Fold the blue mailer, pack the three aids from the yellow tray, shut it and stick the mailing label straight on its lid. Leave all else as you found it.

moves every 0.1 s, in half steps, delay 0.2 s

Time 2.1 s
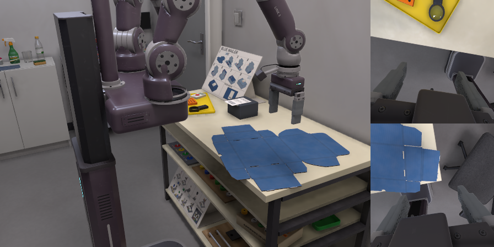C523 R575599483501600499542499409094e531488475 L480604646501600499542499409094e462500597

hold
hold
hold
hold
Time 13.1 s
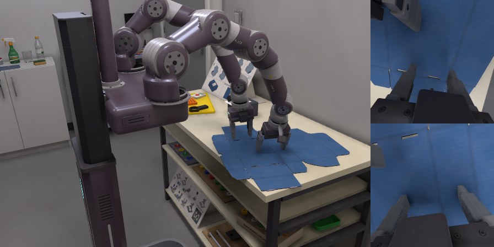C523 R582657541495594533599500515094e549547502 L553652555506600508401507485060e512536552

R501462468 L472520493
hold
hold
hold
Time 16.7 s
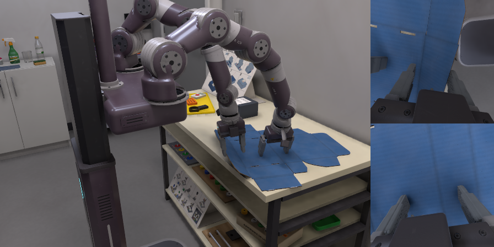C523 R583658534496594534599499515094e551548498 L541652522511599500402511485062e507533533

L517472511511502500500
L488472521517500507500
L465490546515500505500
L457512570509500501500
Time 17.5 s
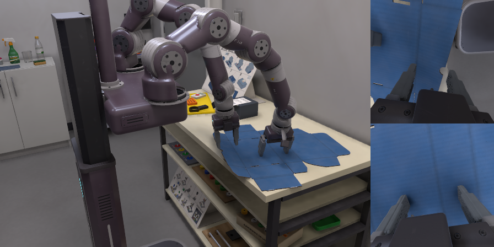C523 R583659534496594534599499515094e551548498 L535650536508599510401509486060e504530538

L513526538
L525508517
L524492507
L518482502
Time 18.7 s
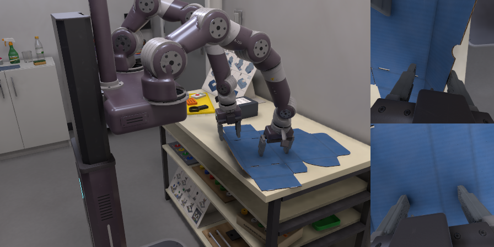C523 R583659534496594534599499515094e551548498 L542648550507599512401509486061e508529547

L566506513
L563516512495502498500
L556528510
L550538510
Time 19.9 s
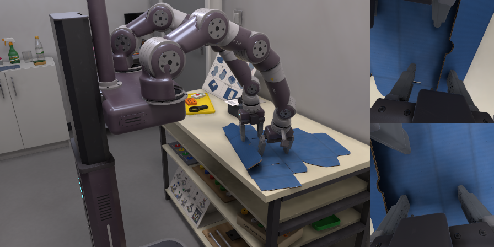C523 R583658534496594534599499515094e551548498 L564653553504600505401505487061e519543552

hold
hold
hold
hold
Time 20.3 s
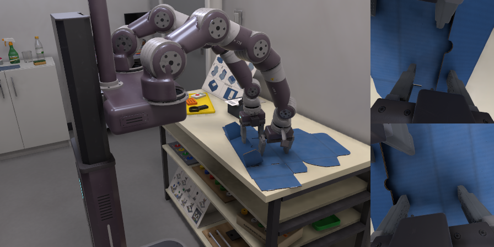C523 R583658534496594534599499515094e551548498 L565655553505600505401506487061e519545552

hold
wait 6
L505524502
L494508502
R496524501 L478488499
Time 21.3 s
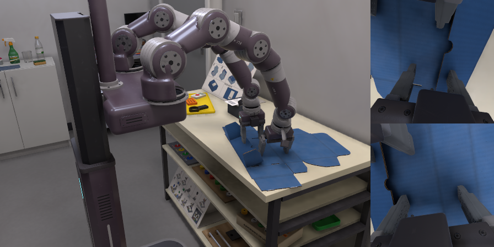C523 R583658534496594534599499515094e551548498 L565655553506600506401507487061e519545552

R501514502 L454476497503498497500
R504500501 L437472495504498499500
R506482498 L439500496503498508500
R504462492 L448532497501498515500
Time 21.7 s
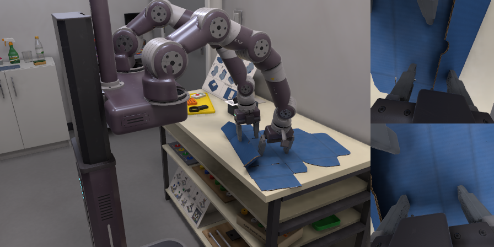C523 R583658534495594534599499515094e550547498 L559651553508599507401509486060e516539551

R502446482 L453544498498500513500
R500444475 L456536494498500507500
R497464480 L471520495
R497486491
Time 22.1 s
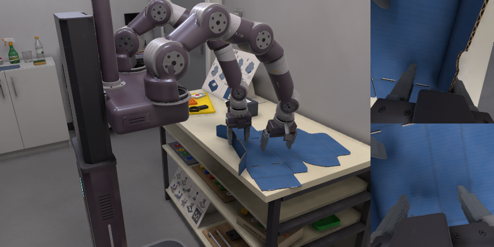C523 R584650532495594534599500515094e550541496 L549657553500600507401501486060e515538550

hold
hold
L498500501
hold
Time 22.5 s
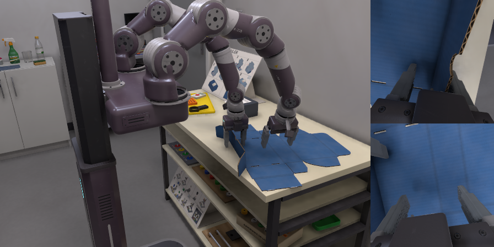C523 R584647530495594534599500515094e550536494 L546659552499600507401500485060e515540550

L496500499
hold
R498500501
hold
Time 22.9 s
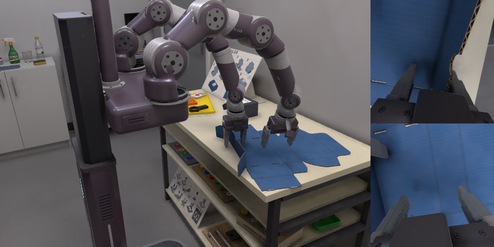C523 R584647530495594534599500515094e550536494 L546659552499600507401501485060e515540550

hold
R500476489500500500460 L491500499500500500460
R500450475498502501460 L485500499500500500460
R490432461494512502460 L487500500500500500460
R475430454489524506460 L494500500500500500480
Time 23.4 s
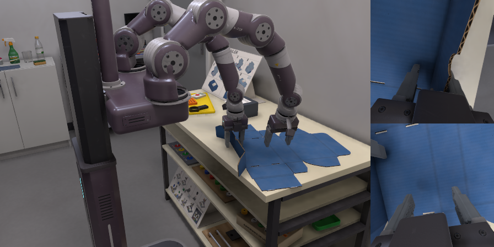C523 R585644528495594534599500515058e550535494 L545659552499600507401500485033e515540550

R457454456484538510460
R444480462479550512482
R438496469477554512500 L492498501500492500500
R436500469475556513500 L485498499500484500500
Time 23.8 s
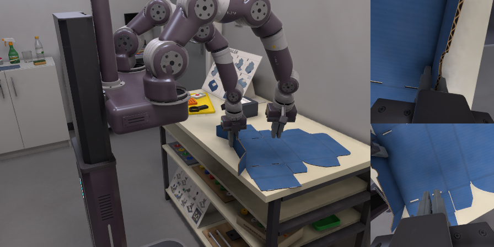C523 R579633519497596527600505493000e546520490 L544659552499600507401500485007e514539550

R436502469475556513500 L482500498500480500500
R436502469477556512500 L482500498500480500500
R436502469477556512500 L480500498500480500500
R436502469475556513500 L481498500500482500500
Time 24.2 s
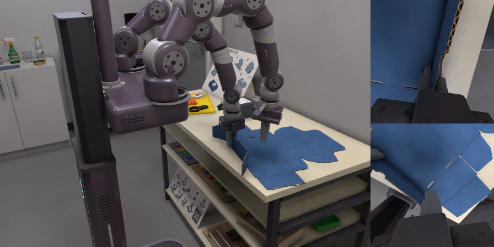C523 R566633513496599512588509453000e543513494 L542659552499600507403501474007e514539550

R437502471475554513500 L481498500498482501500
R437502471477554512500 L483500500498482501500
R445502475481548511500 L489500498500488500500
R459504480484538510500
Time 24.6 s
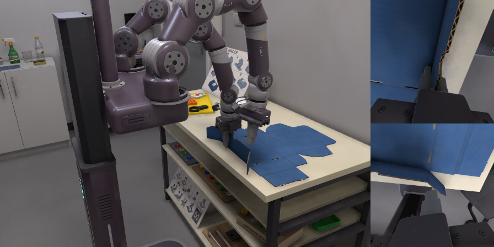C523 R553634507489599498562505422000e541511498 L538659552497600507408500461007e513538550

R477524489491522505500
R490548497
R496566499
R497572499
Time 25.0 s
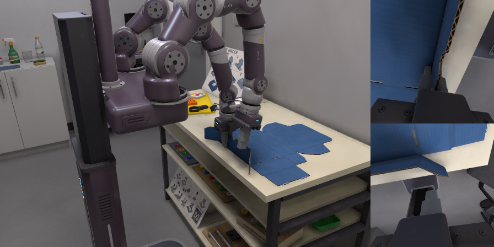C523 R546638503483598492542500409000e542513500 L537659551497600507409500458007e512538549

R498568501
R502558499
R520536497
R542512494
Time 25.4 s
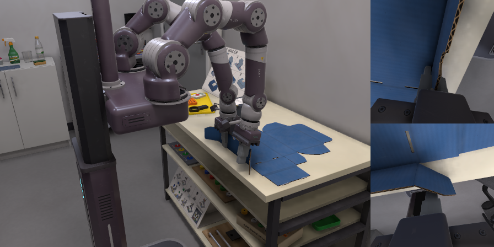C523 R546653503482598492542500409000e546526502 L538659551497600507409500458007e512538549

R559500494
R566498496
R563498505502500495500
R557498518503500490500
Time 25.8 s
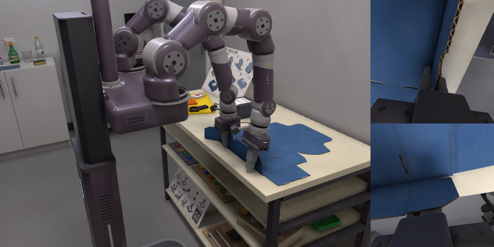C523 R556656502482598492542500409000e550532500 L538659551497600507410500457007e512538549

R547498537505500485500
R536498553507500485500
R519498561511500483500
R505498562514500486500
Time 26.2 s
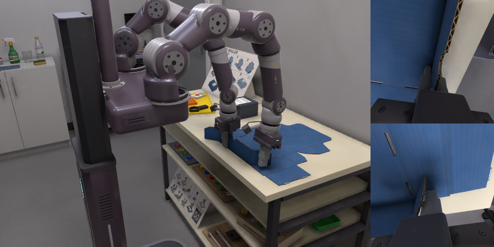C523 R567656507489599495542500409000e552533499 L538659551497600507410500457007e512538549

R490498555517500494500
R481498547519500500500
R470498540518502504500
R463498532517502507500
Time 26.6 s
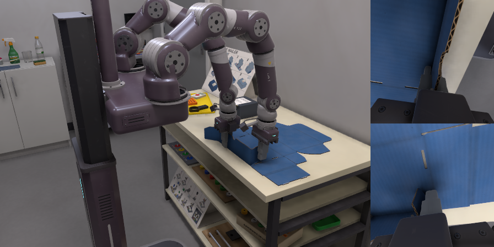C523 R568656519496600505543506410000e549533504 L537659552497600507409500458007e512538549

R457498522515500507500
R460498512513500506500
R472498506508500504500
R487498500503500501500
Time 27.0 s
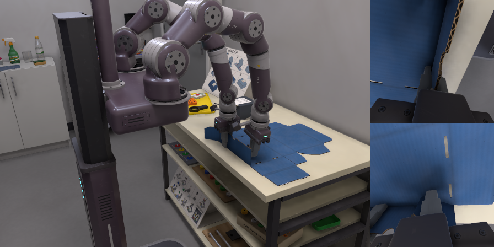C523 R560656525492598517542518411000e545534504 L537659551497600507409500458007e512538549

R512494492495500498500
R533488480490500495500
R547480460490500495500
R553474441
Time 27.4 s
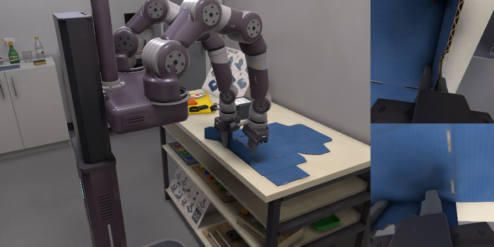C523 R560655525492598516542518411000e544534503 L538659551497600507409500458007e512538549

R545472423505500502500e534480433
R536474411515500507500e534486410
R533482406520500508500
R535492407520500508500
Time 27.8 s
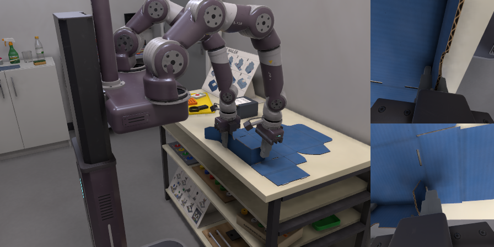C523 R570650511492598516542518411000e550529495 L538659551497600507409500458007e512538549

R537498406519500510500
R536502411518500509500
R532502423515500507500
R524500441510500505500
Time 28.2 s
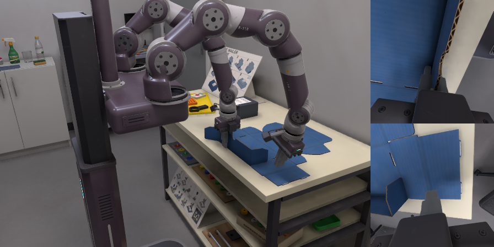C523 R578649491486594531540534415000e556531474 L538659551497600507409500458007e512538549

R511498466505500502500
hold
hold
hold
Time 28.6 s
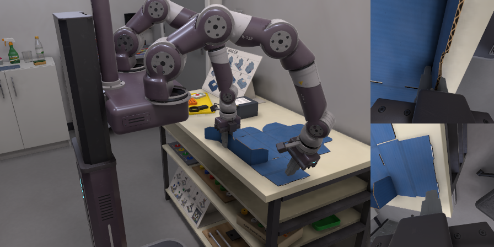C523 R583649480482591537539541418000e558536461 L538659551497600507409500458007e512538549

hold
hold
R494512496500502500500 L498480501
R492526490500504500500 L496460501500502500500
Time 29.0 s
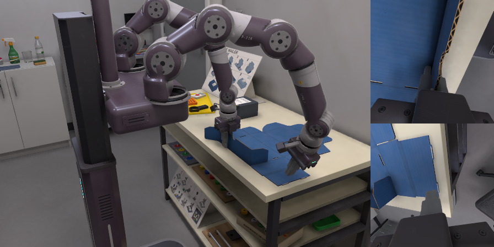C523 R583649480483591537539541417000e558536461 L538659551497600507409500458007e512538549

R493534492 L496454501
R495532498 L497460499
R496524501 L498476501
R497514503 L498490501
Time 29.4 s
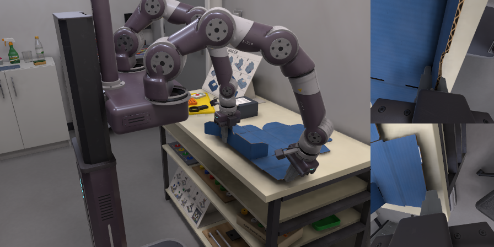C523 R582655478483591537538541417000e559540460 L537652551497600507409501459007e511532550

R495504510
R491496516 L498502501
R489484517 L498516501
R492470513 L498532501
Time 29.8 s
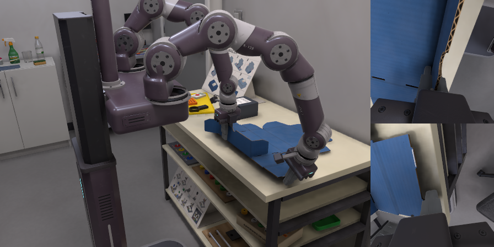C523 R581658480483591537537541417000e559544461 L537650551497600507409500459007e510529550

R487456517 L499540498
R485446524 L501538497
R480440533 L500524500
R478436540498500501500
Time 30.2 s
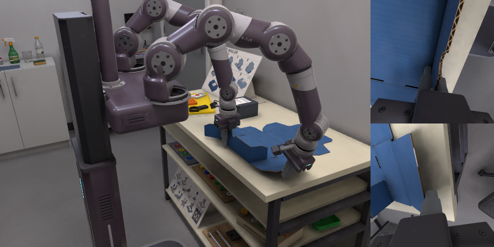C523 R580651483484591537537541417000e558538463 L537657551497600507409500459007e512535549

R475434549493500498500
R471438557488498496500
R469444564482498491500 L497498499498500501500
R466454567478500491500
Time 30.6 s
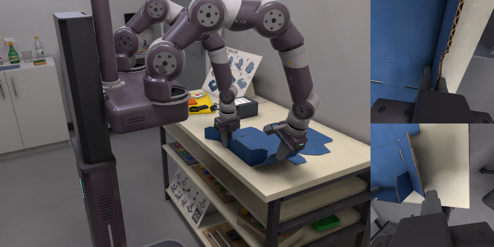C523 R576638492485593534538537415000e554525469 L537659551498600507409501459007e512538549

R466464571478500491500
R465476574478500491500
R466486571480498490500
R469494562482498491500
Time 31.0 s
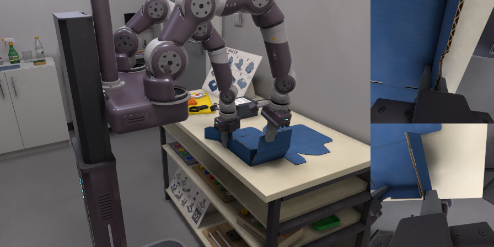C523 R569629506492598519540520411000e546512484 L537659551497600507409500459007e512538549

R479498541490500495500
R491498518
R511490483503502503500
R532478457506500504500
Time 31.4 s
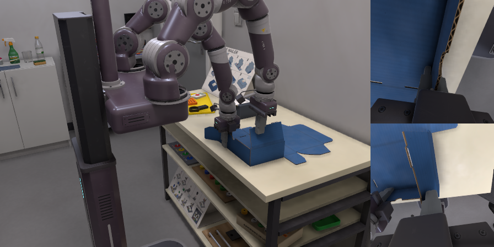C523 R564628517497600508541508409000e540508498 L537659551497600506409500459007e512538549

R550474444507500502500
R562476448504500501500
R575490473500500500500
R585504502496500499500
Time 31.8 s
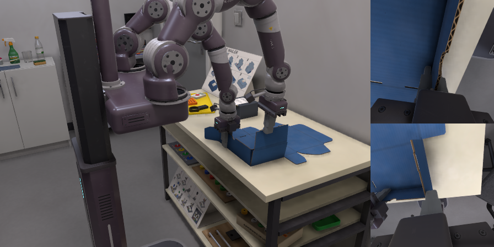C523 R572624509495599511541513410000e543507491 L537659551497600506409500459007e512538550

R584512515495500498500
R573510515494500496500
R543504508
hold
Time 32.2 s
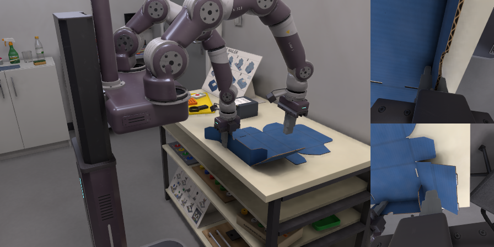C523 R589625508495599509541510409000e550513489 L538659551497600507409500459007e512538549

hold
hold
hold
hold
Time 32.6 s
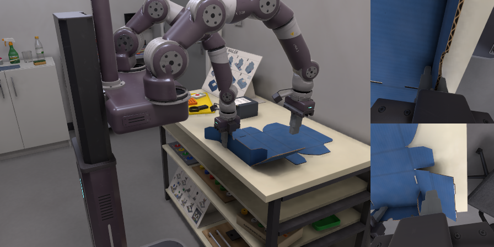C523 R593626509496600508541509409000e552516490 L537659551497600507409500459007e512538549

hold
L501498502
hold
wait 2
R516498516500502500540 L497500499500500500540
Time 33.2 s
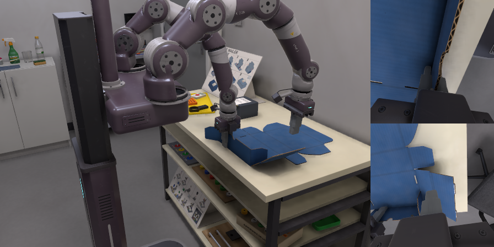C523 R593626509496600508541509409000e552516490 L538659551497600507409500459007e512538550

R536500530500502500540 L497500499500500500540
R544502535500500500540 L498498501500500500540
R542506534500500500518 L498494501500500500518
R531520527 L498470501e490476501
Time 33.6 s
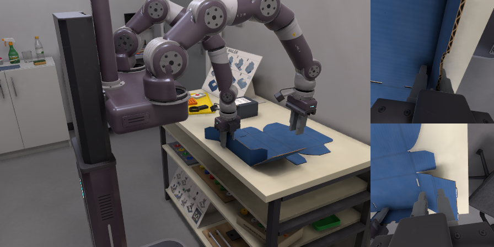C523 R596626512496600508540509409037e553519491 L538659551497600507409500459037e512538549

R517538519 L498440501e480454505
R505550509 L499410503500496500500
R499554504 L504400505500488500500
R496556501 L519426517499468498500
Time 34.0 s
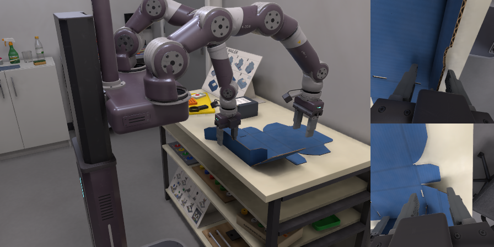C523 R604630518495600508540509409055e556529494 L538653551497600507409500459055e510533550

R496556501 L535464528497446499500
R497558503 L546490535497436499500
R499552503 L546500535499434498500
R498532501 L544502535499434496500
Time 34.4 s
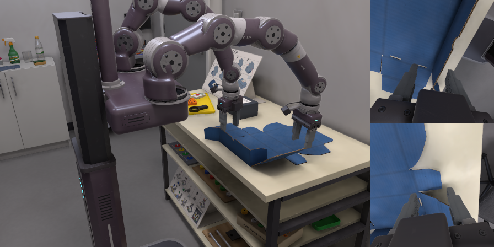C523 R604642518496600508540509409055e558539495 L542639554497600505420501440055e508522552

L544502533499434496500
R496498499 L544500533501434496500
L544500533501434496500
L544502533498434494500
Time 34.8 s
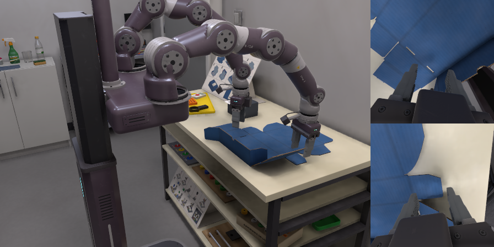C523 R604650518496600508540509409055e559545496 L552639561497600503457501410055e512526558

R498502501 L546504535498434494500
R498520501 L549512536501434496500
R498542501 L551522535501438496500
R498548501 L549546531499454496500
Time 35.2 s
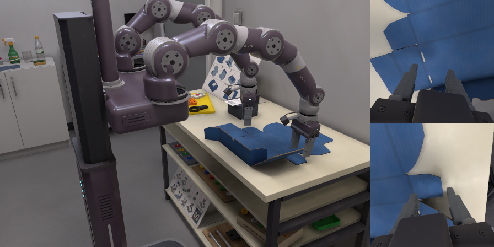C523 R604650518496600508540509409055e558546496 L562640568498600501504501400055e515532562

R496540501 L545568526499470496500
R494522508 L534578520501486497500
R490506514 L526572514
R489506517502500499500 L513560508
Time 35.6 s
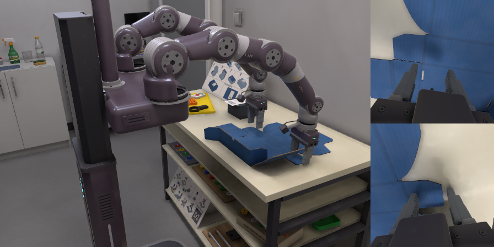C523 R604659519496600508540509409055e558555496 L573649575499600499539500408055e520548566

R489506517 L503542503
L500520500e502516499
Le504510501
hold
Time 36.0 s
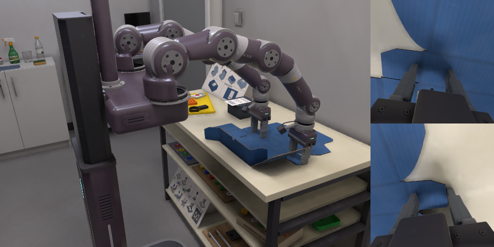C523 R603659521498600507540508409056e558555497 L577660576500600500541500409055e520564567

hold
R494500506 L499518498
R493492505 L502516495
R493482505
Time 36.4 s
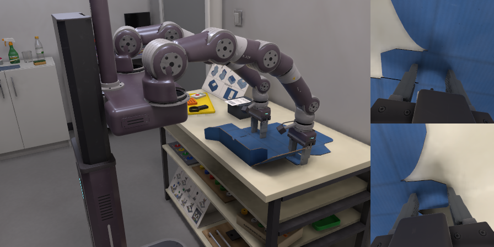C523 R603660521498600507540507409056e558555498 L577660576500600499541499409055e521563568

R492474507
R491468512
R489464517
R487464524
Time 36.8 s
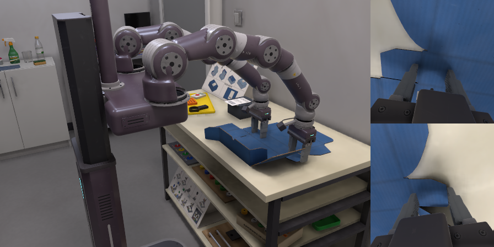C523 R603656521498600507540508409056e558552498 L577660576500600499540500408054e521563567

R483466531
R480472539503502503500
R476480547505502502500
R474490552513500502500
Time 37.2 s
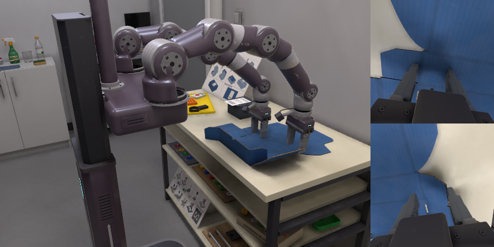C523 R601647525498600507540507409056e557544500 L577660576500600500540500408054e521564567

R472498554520500502500
R471512555525500500500
R472524554527500499500
R475538549526500501500
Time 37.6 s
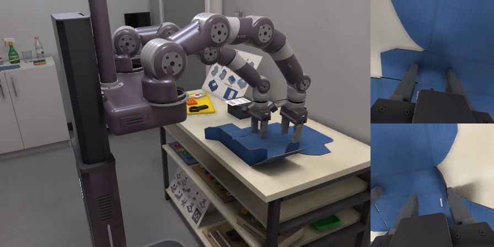C523 R597641534500599514540513409055e554538503 L577660576501600500540500408054e521564567

R478548540526500501500
R483554529525500500500
R494530525525502498500
R493528515519500500500
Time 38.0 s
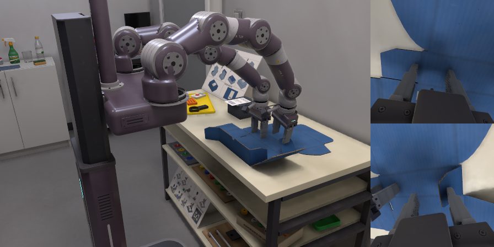C523 R592647544501595530540527413055e552540505 L577660576500600499540499408054e521564567

R496528508513500502500
R499524504
R501518502 L499514496
R498510501 L499500496
